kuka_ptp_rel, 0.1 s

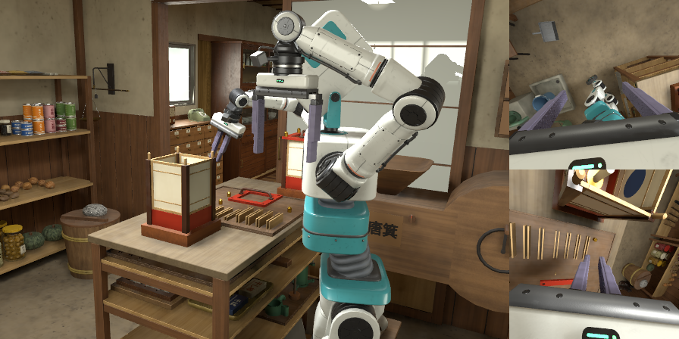R joints 139 59 -123 106 95 -83 -33, 506 -354 260, 38 -14 -92, 89 -24 40, 20. L joints 37 143 -1 104 -33 115 -112, 180 400 431, 0 -1 -100, 87 -50 0, 128. Torso joints 395. Base. Camera 111 1350 604, 13 -97 -22, -99 -14 3

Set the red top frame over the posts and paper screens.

R: PTP_REL {A1 -1.32, A2 2.48, A3 0.73, A4 -1.60, A5 0.48, A6 -1.71, A7 2.12}
R: GRIP(28.0)
L: PTP_REL {A1 -0.08, A2 0.05, A3 0.08, A4 -0.17, A5 0.03, A6 0.10, A7 -0.05}
SET_torso({t1 -0.8})
